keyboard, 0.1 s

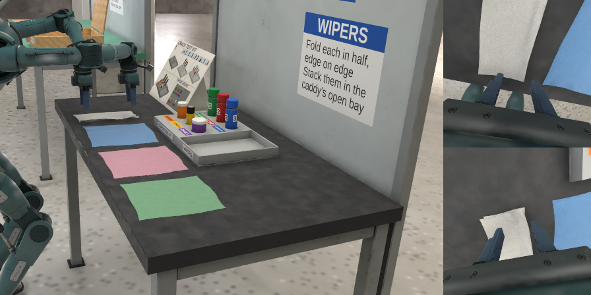R -340 566 2036, 6 100 3, 43 0 -90, 50. L -512 566 1955, 1 100 1, 42 1 -91, 50. Base. Camera 1500, 2 35 94, 100 -5 0

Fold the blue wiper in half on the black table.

B 0 -6 0.0
